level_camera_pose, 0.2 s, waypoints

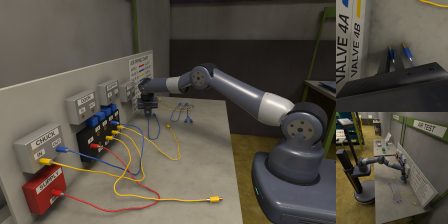R -119 441 1095, -5 87 49, 99 -1 13, 14. Base. Camera 458, 0 37 93, 100 0 0
R470610524495587549599499513014 B500500500

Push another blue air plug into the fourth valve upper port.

R470610524495587549599499513000
